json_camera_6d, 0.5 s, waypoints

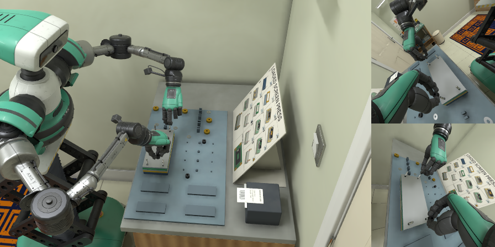R -102 110 1347, 3 75 66, 72 -47 51, 8, tips 15 36 124, 23 57 125, 6 60 125, -10 42 59, -22 41 53. L -65 -14 1491, 2 76 65, 10 -65 75, 9, tips 16 -34 124, 24 -58 125, 7 -57 125, -10 -42 58, -22 -41 53. Base. Camera 1080, -2 -75 -66
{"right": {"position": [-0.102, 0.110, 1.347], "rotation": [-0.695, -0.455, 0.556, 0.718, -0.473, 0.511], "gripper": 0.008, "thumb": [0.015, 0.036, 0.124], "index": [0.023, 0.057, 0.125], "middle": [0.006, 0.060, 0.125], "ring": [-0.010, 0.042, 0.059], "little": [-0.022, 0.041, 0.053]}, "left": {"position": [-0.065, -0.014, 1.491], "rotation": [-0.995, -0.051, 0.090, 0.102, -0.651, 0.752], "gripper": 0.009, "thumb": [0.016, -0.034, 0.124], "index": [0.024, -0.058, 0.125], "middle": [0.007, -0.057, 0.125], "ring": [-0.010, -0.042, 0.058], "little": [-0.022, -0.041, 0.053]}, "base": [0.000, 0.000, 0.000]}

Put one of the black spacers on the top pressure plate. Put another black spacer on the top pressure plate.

{"right": {"position": [-0.145, 0.106, 1.355], "rotation": [-0.697, -0.458, 0.551, 0.717, -0.468, 0.517], "gripper": 0.000, "thumb": [0.015, 0.043, 0.122], "index": [0.023, 0.055, 0.124], "middle": [0.006, 0.055, 0.123], "ring": [-0.010, 0.042, 0.058], "little": [-0.022, 0.042, 0.052]}, "left": {"position": [-0.064, -0.014, 1.491], "rotation": [-0.994, -0.053, 0.090, 0.103, -0.649, 0.753], "gripper": 0.000, "thumb": [0.016, -0.040, 0.123], "index": [0.023, -0.056, 0.124], "middle": [0.006, -0.053, 0.123], "ring": [-0.010, -0.042, 0.058], "little": [-0.022, -0.042, 0.052]}, "base": [0.000, 0.000, 0.000]}
